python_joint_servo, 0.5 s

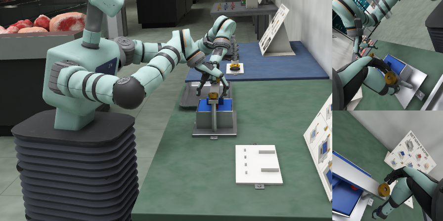R joints 93 49 -48 106 99 -124 113, 586 -99 144, 0 0 -100, 100 -6 0, 67, tips 7 -13 101, 20 67 105, 6 67 105. L joints 83 49 -33 90 137 -110 0, 548 99 143, 0 -1 -100, 5 100 -1, 42, tips 14 -13 104, 20 -67 105, 5 -67 105. Torso joints 133. Base. Camera 891 -1467 558, -31 90 -31, 95 31 -6
right.servo_j([1.619, 0.860, -0.843, 1.853, 1.735, -2.170, 1.979])
right.gripper.move(0.067)
right.move_thumb(0.007, -0.013, 0.101)
right.move_index(0.020, 0.067, 0.105)
right.move_middle(0.006, 0.067, 0.105)
left.servo_j([1.457, 0.854, -0.577, 1.568, 2.400, -1.911, 0.000])
left.gripper.move(0.042)
left.move_thumb(0.014, -0.013, 0.104)
left.move_index(0.020, -0.067, 0.105)
left.move_middle(0.005, -0.067, 0.105)
torso.move(0.133)
base.move(0.000, 0.000, 0.000)

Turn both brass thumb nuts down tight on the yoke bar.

right.servo_j([1.619, 0.859, -0.843, 1.854, 1.734, -2.169, 1.976])
right.gripper.move(0.043)
right.move_thumb(0.012, 0.011, 0.105)
left.servo_j([1.455, 0.854, -0.576, 1.570, 2.399, -1.910, 0.000])
left.move_thumb(0.014, -0.012, 0.104)
left.move_index(0.020, -0.066, 0.105)
base.move(0.000, 0.000, 0.001)
